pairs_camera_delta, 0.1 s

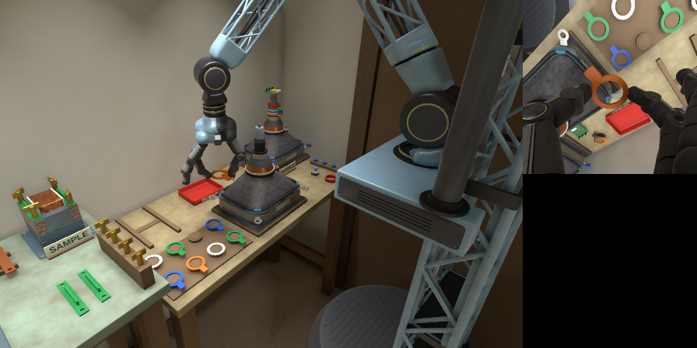R -124 -8 962, 1 88 48, -99 7 -11, 46, tips 0 -36 176, 30 95 176, 0 33 178, -30 103 173. Camera 646, -1 -88 -48

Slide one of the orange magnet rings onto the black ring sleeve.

position x=+27 y=-47 z=-1 rotation rx=-0.1 ry=+0.3 rz=-0.4 grip=-15 thumb thumb_x=+0 thumb_y=+5 thumb_z=-1 index index_x=+0 index_y=-1 index_z=+0 middle middle_x=+0 middle_y=-8 middle_z=-1 ring ring_x=+0 ring_y=+5 ring_z=-4
